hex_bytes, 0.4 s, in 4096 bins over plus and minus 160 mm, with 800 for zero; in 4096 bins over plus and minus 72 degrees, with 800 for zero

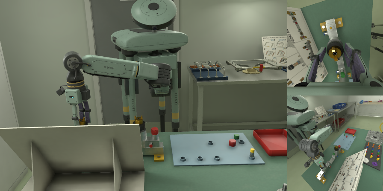R -269 419 940, 0 100 0, 27 0 96, 56. Base. Camera 1425, -2 32 95, 100 5 0

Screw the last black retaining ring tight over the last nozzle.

8048008058018002FE898800800800
